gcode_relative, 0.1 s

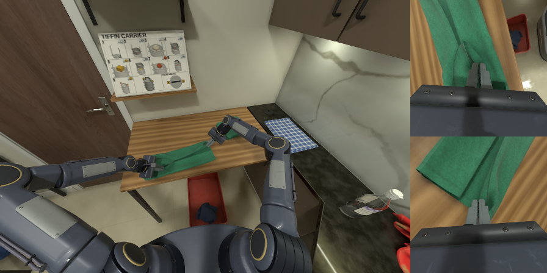R 645 -103 28, -2 56 -83, 52 71 47, 2. L 495 190 35, 34 -47 -81, -86 20 -47, 3. Base. Head -7 46. Camera 54 -9 723, 69 -8 -72, -12 -99 0

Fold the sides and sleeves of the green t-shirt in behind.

T1 G91 G1 X-0.6 Y-0.5 Z0.2 A0.0 B0.0 C0.0 S14.2
T2 G91 G1 X0.0 Y0.0 Z0.0 A0.0 B0.0 C0.0 S14.2
